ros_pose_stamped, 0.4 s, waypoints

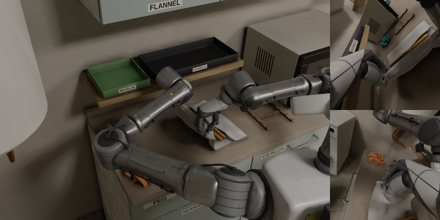R 511 147 139, 0 5 -100, 15 99 5, 0, tips 19 49 132, 28 61 136, 6 62 135, -11 55 131. L 705 204 149, 34 15 -93, -48 88 -3, 1, tips 17 -44 134, 25 -61 135, 6 -62 136, -11 -55 132. Base. Camera -419 521 996, 78 -18 -61, -23 -97 -1
right_pose: {position: {x: 0.5113, y: 0.1471, z: 0.1386}, orientation: {x: -0.078, y: -0.997, z: -0.025, w: 0.000}}
right_gripper: {position: 0.0000}
right_thumb: {thumb_x: 0.0185, thumb_y: 0.0490, thumb_z: 0.1317}
right_index: {index_x: 0.0278, index_y: 0.0609, index_z: 0.1356}
right_middle: {middle_x: 0.0061, middle_y: 0.0619, middle_z: 0.1354}
right_ring: {ring_x: -0.0113, ring_y: 0.0548, ring_z: 0.1314}
left_pose: {position: {x: 0.7048, y: 0.2038, z: 0.1493}, orientation: {x: -0.247, y: 0.950, z: 0.031, w: 0.186}}
left_gripper: {position: 0.0012}
left_thumb: {thumb_x: 0.0175, thumb_y: -0.0439, thumb_z: 0.1336}
left_index: {index_x: 0.0252, index_y: -0.0608, index_z: 0.1353}
left_middle: {middle_x: 0.0064, middle_y: -0.0617, middle_z: 0.1359}
left_ring: {ring_x: -0.0114, ring_y: -0.0551, ring_z: 0.1318}
base: {forward: 0.0000, left: 0.0000, turn_left: 0.000}

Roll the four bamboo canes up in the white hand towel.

right_pose: {position: {x: 0.5122, y: 0.1656, z: 0.1184}, orientation: {x: -0.088, y: -0.996, z: -0.017, w: 0.001}}
right_thumb: {thumb_x: 0.0225, thumb_y: 0.0799, thumb_z: 0.1135}
right_index: {index_x: 0.0206, index_y: 0.0381, index_z: 0.1246}
right_middle: {middle_x: 0.0053, middle_y: 0.0491, middle_z: 0.1289}
right_ring: {ring_x: -0.0113, ring_y: 0.0551, ring_z: 0.1311}
left_pose: {position: {x: 0.7071, y: 0.2279, z: 0.1258}, orientation: {x: -0.248, y: 0.949, z: 0.025, w: 0.191}}
left_gripper: {position: 0.0000}
left_thumb: {thumb_x: 0.0185, thumb_y: -0.0596, thumb_z: 0.1272}
left_index: {index_x: 0.0230, index_y: -0.0509, index_z: 0.1314}
left_middle: {middle_x: 0.0060, middle_y: -0.0553, middle_z: 0.1332}
left_ring: {ring_x: -0.0114, ring_y: -0.0549, ring_z: 0.1317}
